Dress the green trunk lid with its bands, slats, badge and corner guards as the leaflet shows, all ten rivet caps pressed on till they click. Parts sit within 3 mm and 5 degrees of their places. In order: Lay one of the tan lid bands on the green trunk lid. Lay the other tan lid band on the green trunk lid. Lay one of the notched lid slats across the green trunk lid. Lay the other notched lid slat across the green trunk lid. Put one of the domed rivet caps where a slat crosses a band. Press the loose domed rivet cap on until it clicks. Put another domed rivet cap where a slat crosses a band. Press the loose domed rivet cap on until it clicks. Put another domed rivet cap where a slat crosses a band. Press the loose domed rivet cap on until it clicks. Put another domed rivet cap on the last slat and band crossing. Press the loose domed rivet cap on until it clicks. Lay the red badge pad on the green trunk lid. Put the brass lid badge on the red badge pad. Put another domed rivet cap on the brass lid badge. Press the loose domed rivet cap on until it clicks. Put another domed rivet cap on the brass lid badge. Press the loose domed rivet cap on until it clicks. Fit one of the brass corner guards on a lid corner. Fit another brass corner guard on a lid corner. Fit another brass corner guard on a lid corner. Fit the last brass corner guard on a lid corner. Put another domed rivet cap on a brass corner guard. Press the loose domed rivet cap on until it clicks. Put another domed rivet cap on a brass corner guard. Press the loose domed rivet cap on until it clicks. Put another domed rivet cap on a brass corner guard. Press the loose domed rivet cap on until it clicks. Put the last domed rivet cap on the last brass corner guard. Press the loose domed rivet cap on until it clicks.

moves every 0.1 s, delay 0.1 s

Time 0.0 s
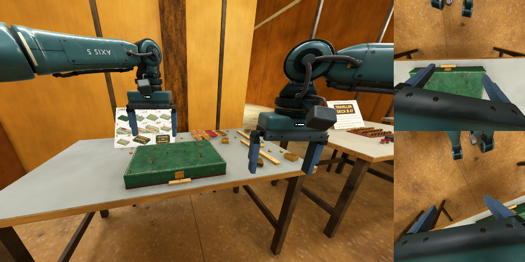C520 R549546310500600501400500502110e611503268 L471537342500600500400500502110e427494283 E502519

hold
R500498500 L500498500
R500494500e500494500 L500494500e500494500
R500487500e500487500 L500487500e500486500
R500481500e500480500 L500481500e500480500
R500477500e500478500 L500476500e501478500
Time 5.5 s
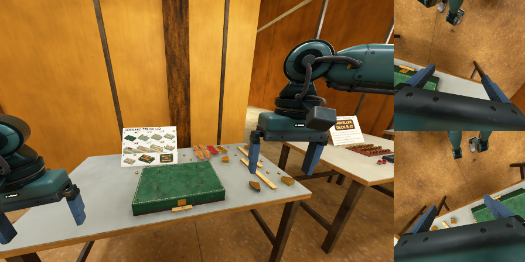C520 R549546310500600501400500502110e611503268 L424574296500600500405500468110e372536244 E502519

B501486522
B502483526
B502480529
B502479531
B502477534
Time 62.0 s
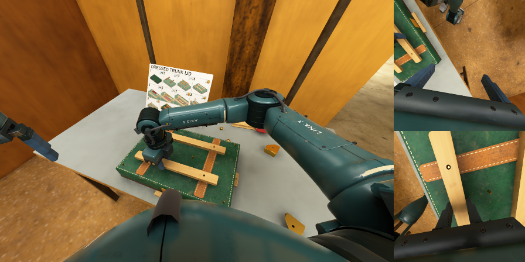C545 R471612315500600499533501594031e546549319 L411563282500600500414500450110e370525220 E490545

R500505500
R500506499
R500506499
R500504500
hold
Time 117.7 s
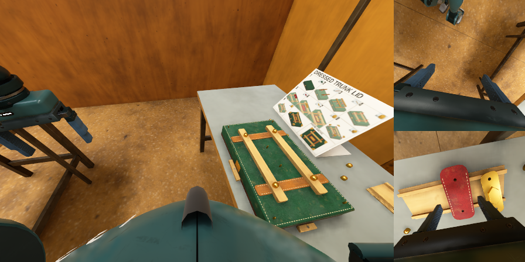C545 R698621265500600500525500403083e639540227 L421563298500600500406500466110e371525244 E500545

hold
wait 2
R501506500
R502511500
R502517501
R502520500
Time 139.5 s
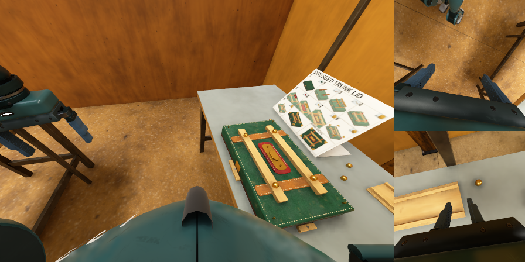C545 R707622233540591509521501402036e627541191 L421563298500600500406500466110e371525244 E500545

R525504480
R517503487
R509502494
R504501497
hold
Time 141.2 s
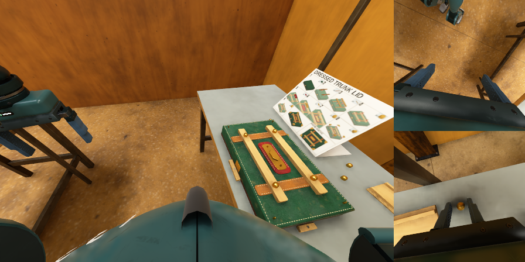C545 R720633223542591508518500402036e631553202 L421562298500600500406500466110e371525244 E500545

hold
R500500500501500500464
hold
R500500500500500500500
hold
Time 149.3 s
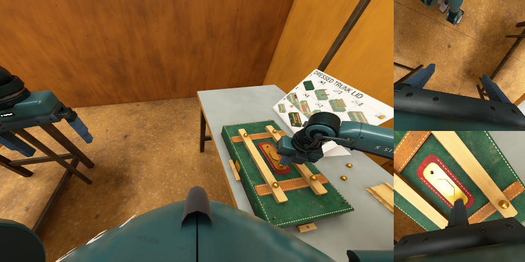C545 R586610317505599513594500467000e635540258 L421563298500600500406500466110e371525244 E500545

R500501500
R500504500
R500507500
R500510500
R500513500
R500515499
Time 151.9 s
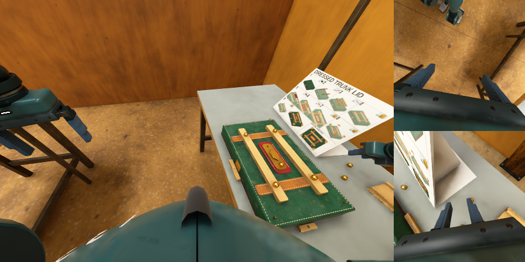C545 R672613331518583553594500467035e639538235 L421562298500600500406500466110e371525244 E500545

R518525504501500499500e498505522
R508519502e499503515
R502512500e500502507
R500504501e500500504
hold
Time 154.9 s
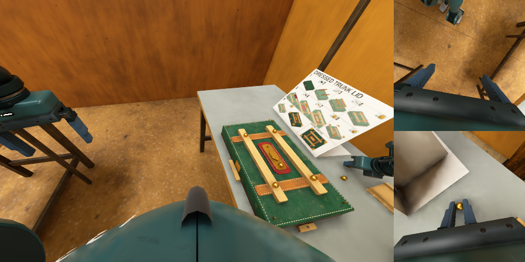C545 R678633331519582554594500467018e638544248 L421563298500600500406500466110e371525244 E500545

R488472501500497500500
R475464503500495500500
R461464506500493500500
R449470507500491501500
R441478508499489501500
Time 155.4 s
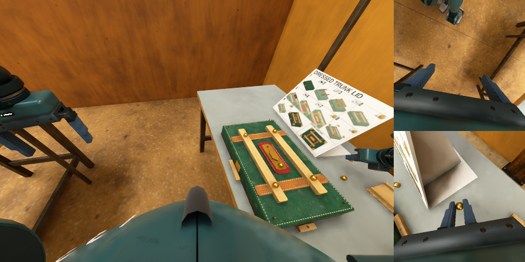C545 R668619332516582556596500473018e639539238 L421563298500600500406500466110e371525244 E500545

R440486508499489500500
R438490509500489500500
R436493509500488501500
R436493509500488501500
R436493509500488500500
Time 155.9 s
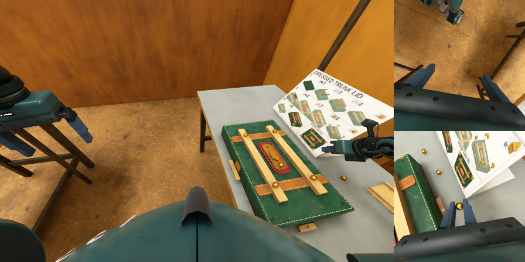C545 R637611336505582557600500492018e639538234 L421563298500600500406500466110e371525244 E500545

R436493509500489500500
R437494508500489500500
R436493509500490501500
R439494508500491500500e496500530 Le500500499
R444496508500494500500e495498532
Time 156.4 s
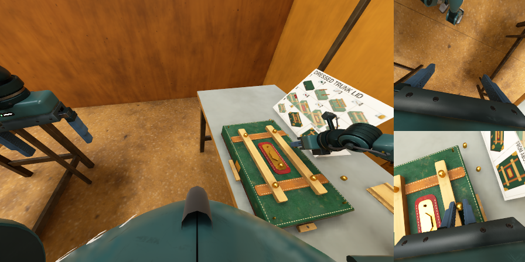C545 R604607339493582557599500512018e639539243 L421563298500600500406500466110e371525244 E500545

R454498507500496500500
R467502504
R480503502
R490503501
R495502501
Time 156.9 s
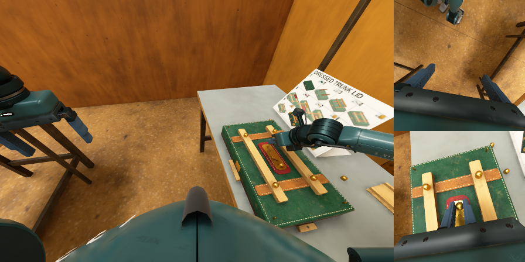C545 R582606342490582556598500518018e636539257 L421563298500600500406500466110e371525244 E500545

hold
hold
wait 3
R500503499
R499505499
R499508499
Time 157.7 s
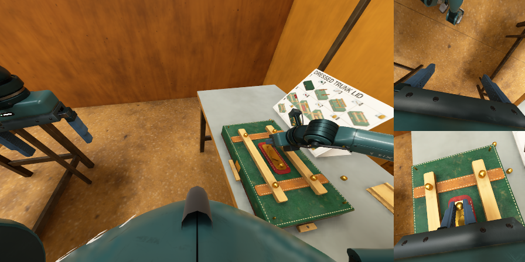C545 R581607342489582556598500518018e635540258 L421563298500600500406500466110e371525244 E500545

R499509500
R500509500
R500508500
R501506500
R500504500
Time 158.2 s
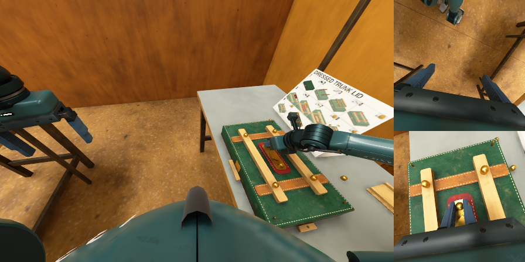C545 R581612342489582556598500519018e635541259 L421563298500600500406500466110e371525244 E500545

hold
hold
hold
R500499500500500500510
R500499500500500500508
hold
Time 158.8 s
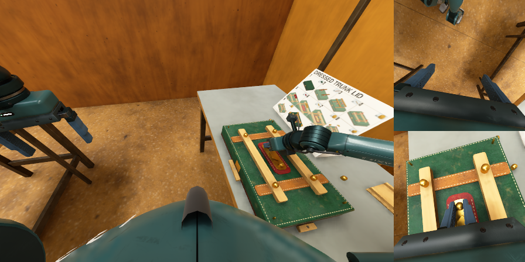C545 R581613342489582556598500518020e635541259 L421563298500600500406500466110e371525244 E500545

hold
R501498499
R501494496
R501492495497500499500
R501494496492500498500
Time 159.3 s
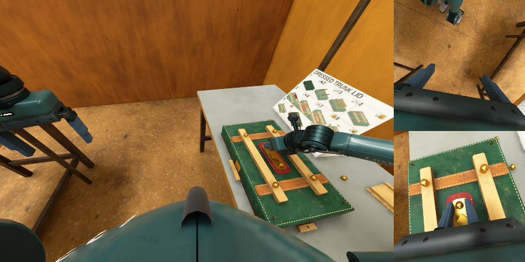C545 R581611341489582556598500518026e635541258 L421563298500600500406500466110e371525244 E500545

R500497499487500498500
R499499501484500498500
R499499501482500497500e490491527
R500499501481500497500
R500499501482500497500
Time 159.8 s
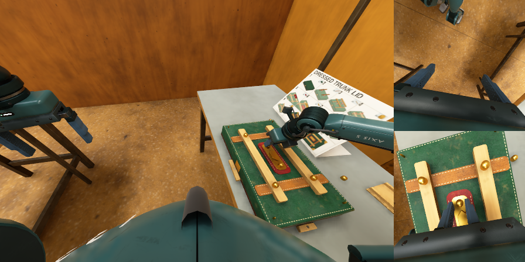C545 R581610340494594533598500518026e632538266 L421563298500600500406500466110e371525244 E500545

R499499500484500497500
R499499500489500498500
R500499500
hold
hold
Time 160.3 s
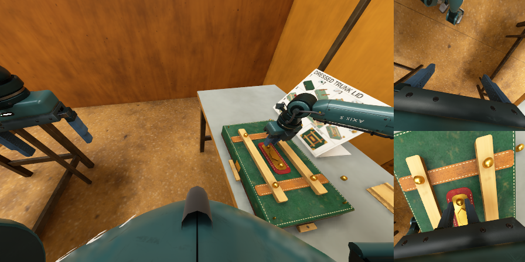C545 R581609341497599514598500519026e627536275 L421563298500600500406500466110e371525244 E500545

R500500501500500500474
hold
hold
hold
hold
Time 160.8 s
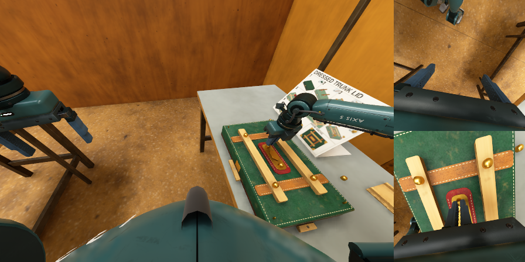C545 R581609341497599514598500519002e627536276 L421563298500600500406500466110e371525244 E500545

hold
hold
R500501500
R500503500
R500506500
R500508500
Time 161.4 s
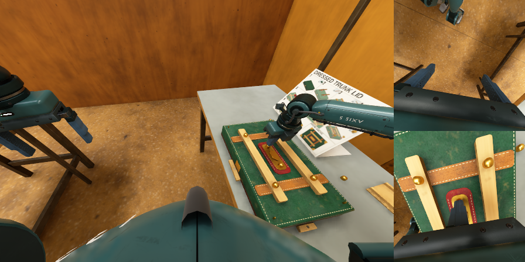C545 R581610341497599514598500519000e627537276 L421563298500600500406500466110e371525244 E500545

R500508500
R500511499
R500514499
R501516499
hold
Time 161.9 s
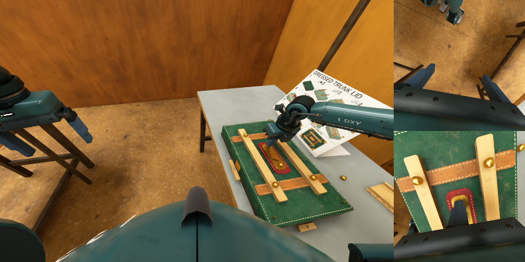C545 R581611342498599515598500519000e627537276 L422563298500600500406500466110e371525245 E500545

hold
hold
R500507499499500500500
R502498498500500500500
R512484491
R525470483500500500540
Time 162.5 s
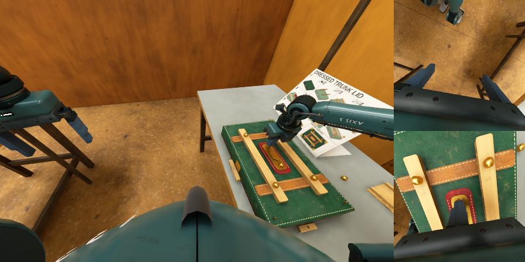C546 R582610340498599515598500519000e627537275 L421563297500600500406500466110e371525244 E500545

R539474472499500500540
R549487465498500500540
R555499461497500500540
R555504461497499500540
R555507461497499500540
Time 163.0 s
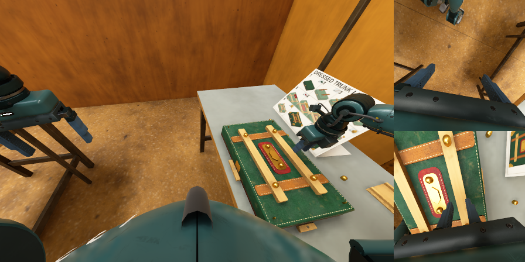C545 R605602325498599513598500519034e637536253 L421563298500600500406500466110e371525244 E500545

R555508461497500500500
R556509461497500500500
R555509461e498505459
R554508462498500499500e496508464
R554508462497500499500
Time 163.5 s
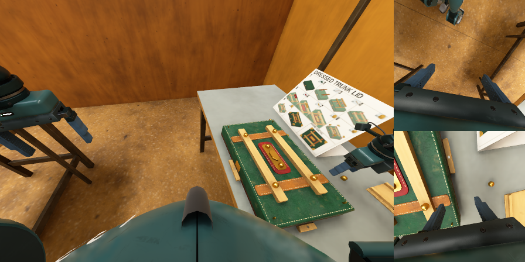C545 R634606305498600509598500519069e639539229 L421563298500600500406500466110e371525244 E500545

R554508462497500499500
R554509461497500500500
R554508462497499500500
R555508462e497503489
R555508461498500499500e498505493
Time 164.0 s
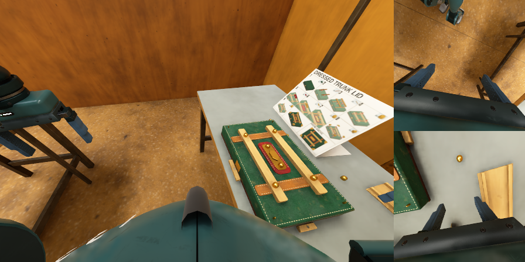C545 R663610286499600503598501520069e637540216 L421563298500600500406500466110e371525244 E500545

R554508462498500499500
R554508463
R554509463498499499500
R548510467
R540510473
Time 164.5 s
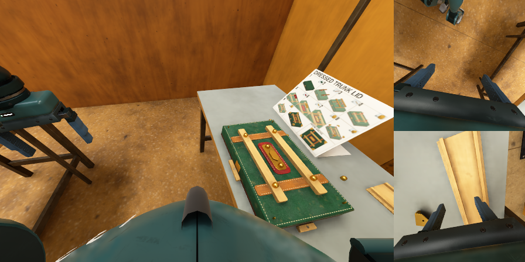C545 R689615268499600501598501520069e637541217 L421563298500600500406500466110e371525244 E500545

R528509482
R518507490
R510505495500500499500
hold
hold
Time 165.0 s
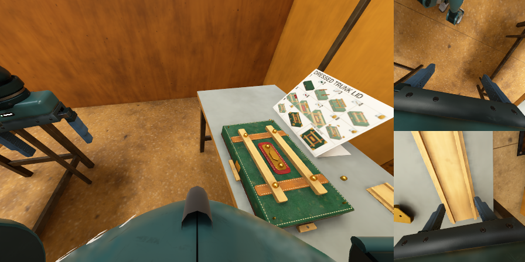C545 R702619259499600500598501520069e639541226 L421563298500600500406500466110e371525244 E500545

hold
hold
B499500499
B493499490
B482497473
B469496455
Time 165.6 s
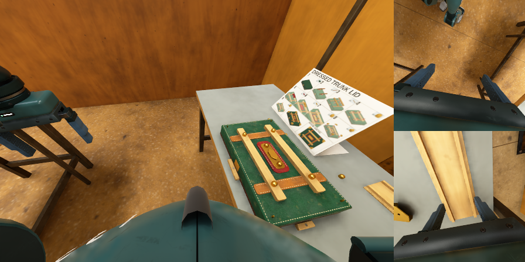C546 R702619259500600500598500521069e639541228 L422563297500600500406500466110e371525243 E500545

B460496442
B456496437
B458496439
B465496450
B477497466
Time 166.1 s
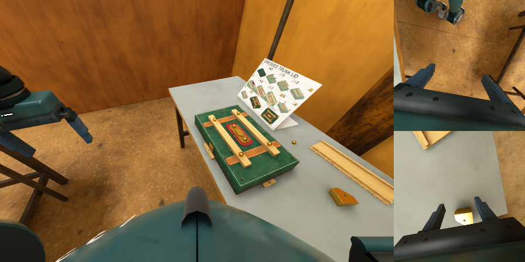C545 R702620259500600500598500520069e638541231 L421563298500600500406500466110e370525244 E500545

R500500502 B490498484
hold
hold
hold
hold
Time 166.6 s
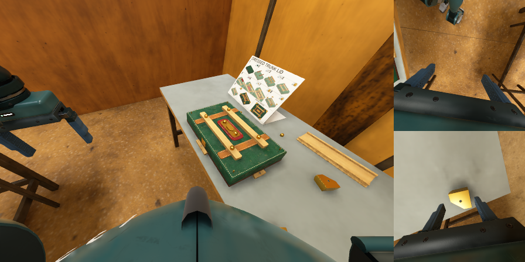C546 R703620259500600500598500521069e639541226 L421563297500600500406500466110e371525244 E500545

R500500499
hold
hold
hold
R500504503
R500510506500499500500
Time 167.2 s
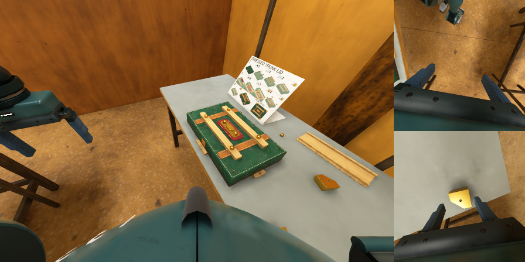C545 R702620259500600500598500520069e639541227 L421563298500600500406500466110e371525244 E500545

R500516506
R500519504500499499500
R501516502
R501511501
hold
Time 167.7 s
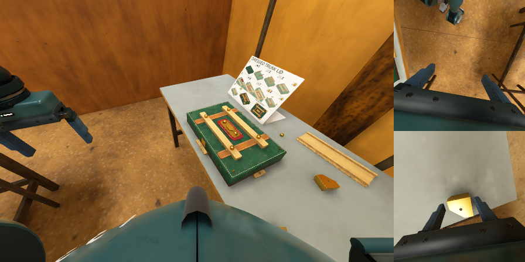C545 R702628261500600500598500522069e639541234 L421563298500600500406500466110e371525244 E500545

hold
R500500500501500500500
R500500500501500500460
R500500500500500500460
R500500500500500500460
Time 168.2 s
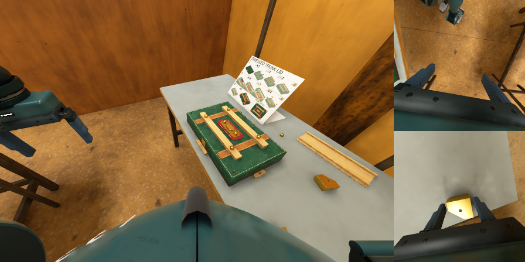C545 R702629261500600501598500522060e639541236 L421563298500600500406500466110e371525244 E500545

R500500500500500500460
R500500500500500500490
R500500500500500500490
R500500500500500500490
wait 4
R495496500500498501500
R488491502500495501500
R475488506500489501500e497498456
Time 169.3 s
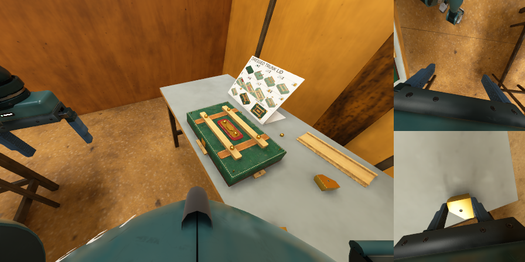C546 R702628261499600500597500523055e639541234 L421563297500600500406500466110e371525244 E500545

R464486510500483500500
R455486513500477500500
R451489515500473500500
R448492516500470501500e494497476
R449494516500469501500e494499481
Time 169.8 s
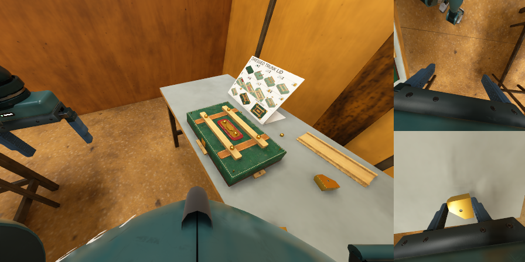C545 R683621267500600501585499553055e637539214 L421563298500600500406500466110e371525244 E500545

R450494516500469501500e495499485
R451494515500468501500e497497491
R453494513499468501500e498498494
R455494514500468501500
R455494514500468501500
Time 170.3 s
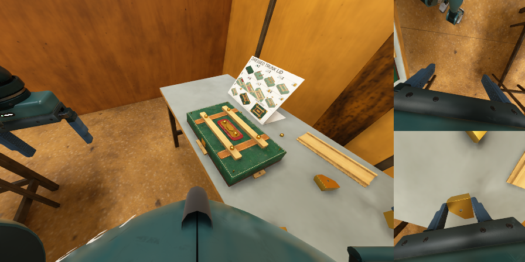C545 R657618274500600500543500590055e634538206 L421563298500600500406500466110e371525244 E500545

R456494513500468501500
R456493514500467501500
R456494513500467501500e504501509
R457494514500467501500e504503512
R457494514500467501500e505502515
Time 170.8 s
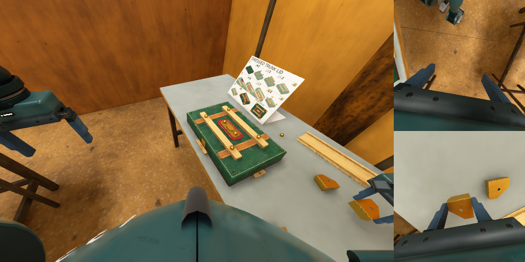C545 R634614280500600500485500599055e635537209 L421563298500600500406500466110e371525244 E500545

R456493514500467500500e506501519
R456493514500467500500
R456493513500467501500
R456494513500467501500
R456494514500467500500
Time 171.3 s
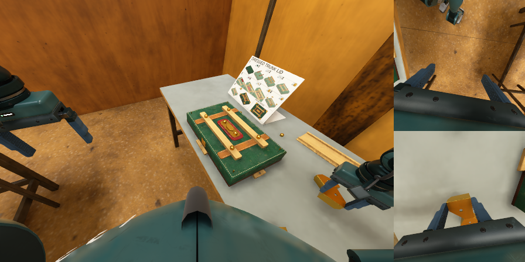C545 R611611287500600500432500573055e638537219 L421563298500600500406500466110e371525244 E500545

R455493514500467500500
R454493515500468501500
R454493515500469501500
R452493515500469500500
R451492515500470500500e491500557
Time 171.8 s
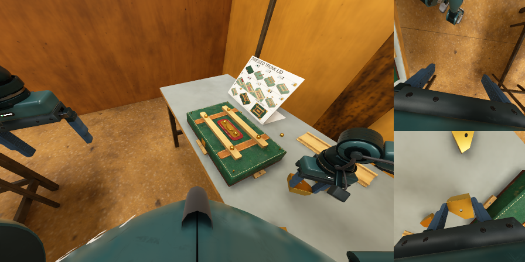C545 R588608294500600500403500523055e639539241 L421563298500600500406500466110e371525244 E500545

R449492515500470500500
R448492517500471501500
R446493517500473501500
R445493517500476501500
R448497515500484500500e463499553
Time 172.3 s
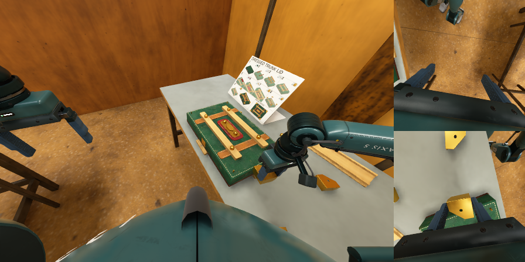C545 R561604301500600500405500470055e629539272 L421563298500600500406500466110e371525244 E500545

R454502513500493500500e463501544
R468508510501498500500e473503529
R482511506
R493509503
R498505500
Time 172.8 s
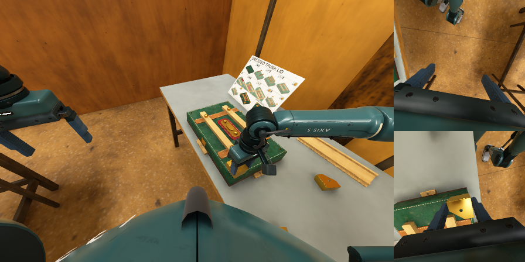C546 R541605307501600500410501456055e613539291 L421562298500600500406500466110e371525244 E500545

hold
hold
hold
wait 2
R500500500500500501500
R500502499
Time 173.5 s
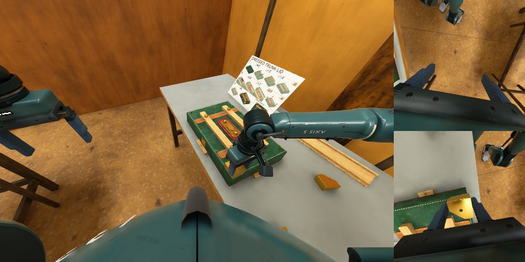C545 R540607307500600500410500456055e613540292 L421562298500600500406500466110e371525244 E500545

R500505498500500501500
R500506499
R500506499
R500505500
R500505500
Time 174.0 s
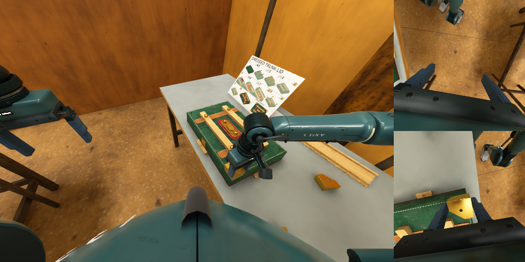C545 R540609306499600500410499456055e613541291 L421562298500600500406500466110e371525244 E500545

R500506500
R500506500
R500505501
R500505501
R500506501
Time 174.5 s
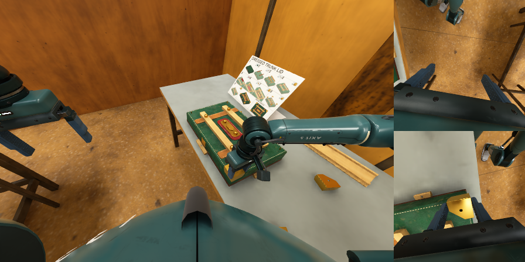C545 R540612307499600500410499456055e613543291 L421562298500600500406500466110e371525244 E500545

R500506500
R500505500
R500505500
R500505500
R500505500
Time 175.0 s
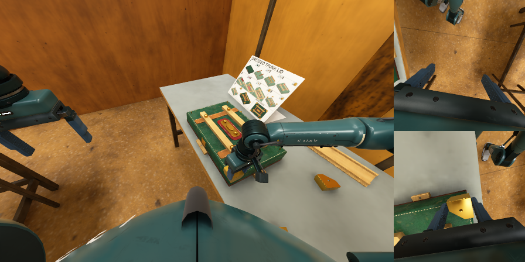C545 R540615307499600500410499456055e613544292 L421562298500600500406500466110e371525244 E500545

hold
hold
hold
R500500500500500500510
hold
hold
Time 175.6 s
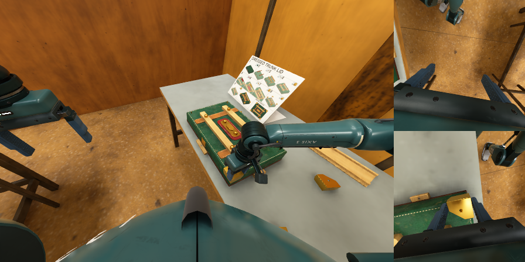C545 R540616307499600500410499456059e613545292 L421562298500600500406500466110e371525244 E500545

hold
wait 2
R501493500 L506498499500499500460
R502483499500501500500 L514497498500498500500
R507469499500506500500 L528505496500496500500
R512458498500511500500 L541515495500493500500e510475522
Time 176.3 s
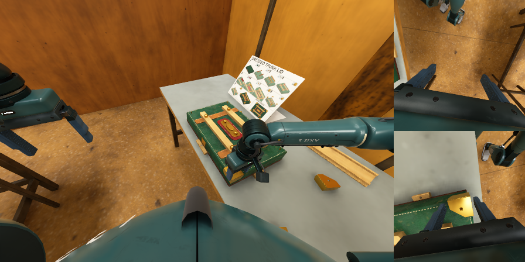C545 R541613307499600500410499457065e613544291 L424562297500600500407500464101e372523245 E500545

R521453496500516500500 L550522494500490500500e516469531
R528452494500519500500 L555525493500488500500e523465539
R534456493500522500500 L557527492500487499500e530468545
R537459493499523500500 L557526492500486499500e538470549
R540462492499523500500 L556526493500485499500e546473551
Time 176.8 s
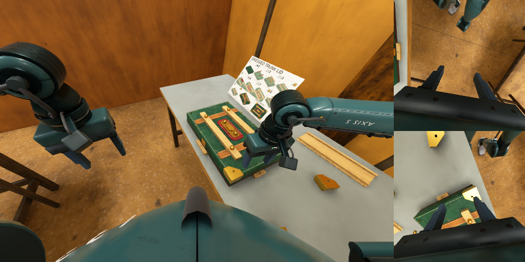C545 R552591305499600501401499484065e624534280 L449573294499600500414499448070e382508263 E500545

R542464492499522500500 L557527493501485499500e555478552
R543465492499521499500 L556526493501485499500e560484549
R544465492499520499500 L556526493500484498500e565491544
R540468492500516500500 L557526493500484498500
R534474493500511500500 L557526493500484499500
